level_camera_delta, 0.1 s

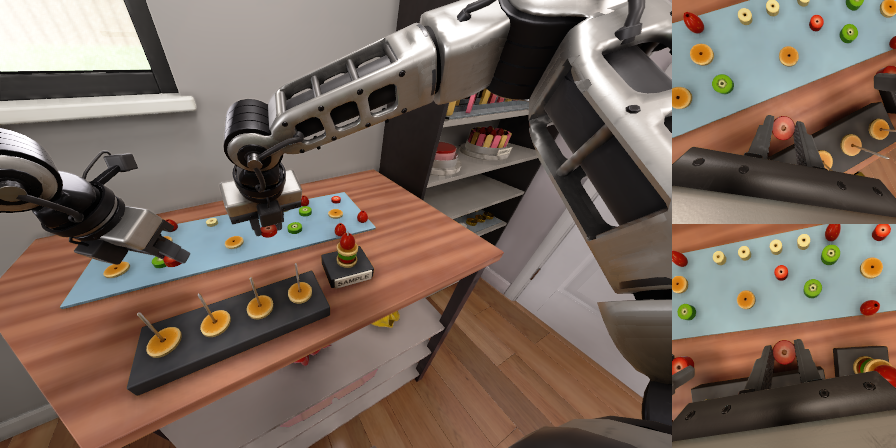R -132 260 347, -19 90 39, 89 -1 45, 29. L -283 270 281, 10 90 42, 97 0 -23, 29. Base. Camera 388, 0 59 81, 100 0 0

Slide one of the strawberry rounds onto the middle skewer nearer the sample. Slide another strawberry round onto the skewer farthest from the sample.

R499488450500491500498 L507484453500502500498 B500500500
